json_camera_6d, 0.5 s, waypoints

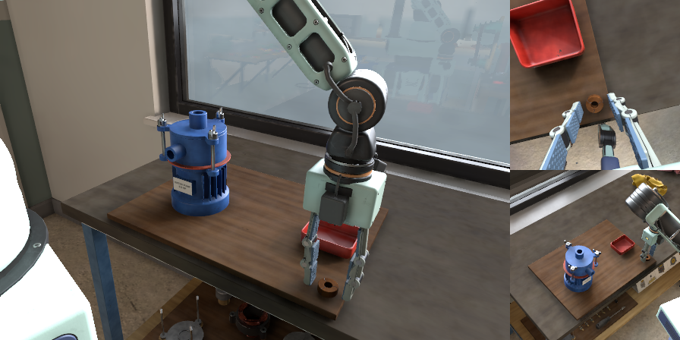R 117 167 557, -4 90 43, 86 24 -44, 50. Base. Camera 423, 4 -90 -42
{"arm": {"position": [0.117, 0.167, 0.557], "rotation": [0.502, -0.351, 0.790, 0.864, 0.243, -0.441], "gripper": 0.050}, "base": [0.000, 0.000, 0.000]}

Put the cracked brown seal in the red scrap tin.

{"arm": {"position": [0.116, 0.170, 0.557], "rotation": [0.502, -0.352, 0.790, 0.864, 0.243, -0.440], "gripper": 0.018}, "base": [0.000, 0.000, 0.000]}
